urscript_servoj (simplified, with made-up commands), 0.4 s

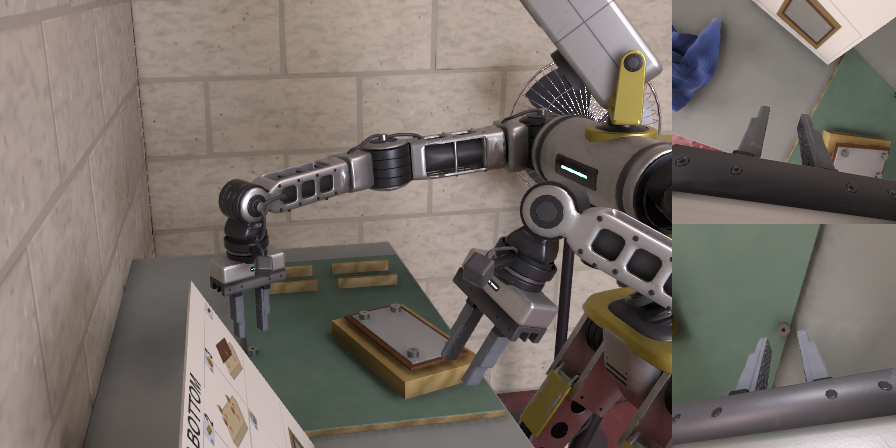R joints 85 4 -87 33 -95 88 -84, 608 -98 61, 0 0 -100, 92 40 0, 31. L joints 44 73 -27 128 -99 88 63, 404 281 165, 39 -17 -90, 23 -93 28, 33. Torso joints 351. Base. Camera 718 1004 585, -21 -93 -31, -97 23 -2
right: servoj([1.4919, 0.0627, -1.5132, 0.5760, -1.6622, 1.5348, -1.4670])
right: rq_move(183)
left: servoj([0.7693, 1.2715, -0.4787, 2.2366, -1.7331, 1.5404, 1.1059])
left: rq_move(178)
set_torso([0.351])
set_base([0.000, 0.000, 0.0000])

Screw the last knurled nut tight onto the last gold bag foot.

right: servoj([1.4642, 0.0563, -1.5211, 0.5654, -1.6695, 1.5056, -1.4698])
set_base([0.000, 0.000, 0.0002])
